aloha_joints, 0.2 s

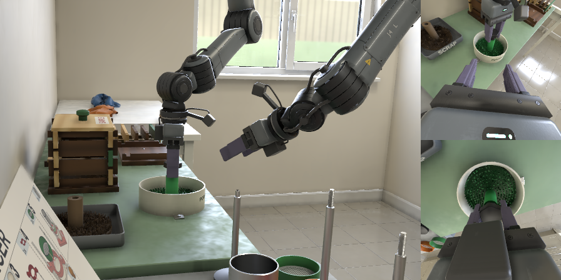R joints -14 3 -44 81 20 -68 36, 221 -27 913, 0 0 -100, -20 -98 0, 42. L joints -51 10 5 95 -49 4 151, 111 139 997, 46 -70 -55, -83 -55 0, 60. Torso joints 770. Base. Camera 450 1147 1231, -26 -95 -20, -97 26 4
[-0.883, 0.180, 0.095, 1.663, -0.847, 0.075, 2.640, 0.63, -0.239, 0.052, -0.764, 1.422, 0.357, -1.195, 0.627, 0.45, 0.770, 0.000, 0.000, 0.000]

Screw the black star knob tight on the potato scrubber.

[-0.884, 0.180, 0.095, 1.663, -0.847, 0.075, 2.639, 0.63, -0.282, -0.021, -0.700, 1.408, 0.510, -1.160, 0.781, 0.34, 0.770, 0.000, 0.000, 0.000]
